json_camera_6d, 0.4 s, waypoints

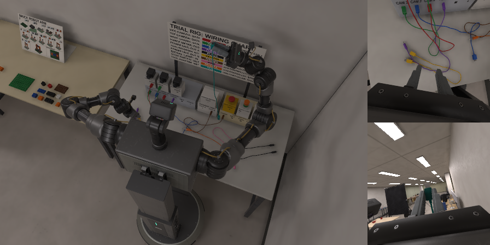R 141 -335 1299, -90 -34 -28, 18 -86 47, 17. L -310 -53 1928, 27 21 94, 72 61 -34, 36. Base. Camera 1874, -1 -48 -88
{"right": {"position": [0.141, -0.335, 1.299], "rotation": [0.406, -0.368, -0.837, 0.184, -0.864, 0.469], "gripper": 0.017}, "left": {"position": [-0.310, -0.053, 1.928], "rotation": [0.642, -0.766, -0.017, 0.717, 0.608, -0.340], "gripper": 0.036}, "base": [0.000, 0.000, 0.000]}

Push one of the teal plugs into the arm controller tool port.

{"right": {"position": [0.141, -0.336, 1.299], "rotation": [0.406, -0.368, -0.836, 0.184, -0.864, 0.469], "gripper": 0.000}, "left": {"position": [-0.310, -0.053, 1.928], "rotation": [0.642, -0.766, -0.017, 0.717, 0.608, -0.340], "gripper": 0.036}, "base": [0.000, 0.000, -0.019]}
